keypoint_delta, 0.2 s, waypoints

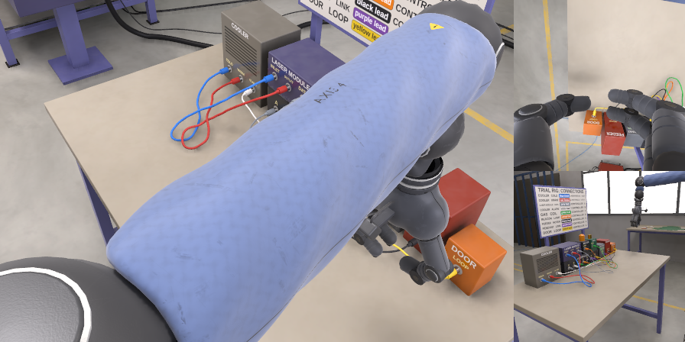R 200 605 434, 7 100 6, -61 0 79, 25, tips 0 -25 159, 15 22 160, -15 23 160. Base. Camera 874, 0 70 71, 100 0 0

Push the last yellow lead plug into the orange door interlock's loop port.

done
